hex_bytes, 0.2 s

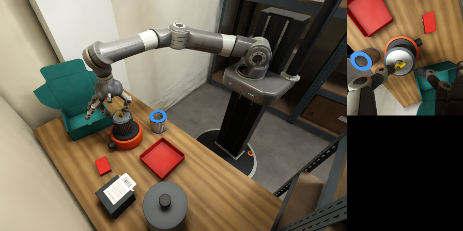R -276 583 600, 0 100 0, -97 0 -24, 64, tips 0 -45 176, 30 125 157, 0 42 178, -30 124 157. Base. Camera 811, 0 72 70, 100 -1 0

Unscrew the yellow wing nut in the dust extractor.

75F8D7806800800800962800800800800800800800800800800800800800800800
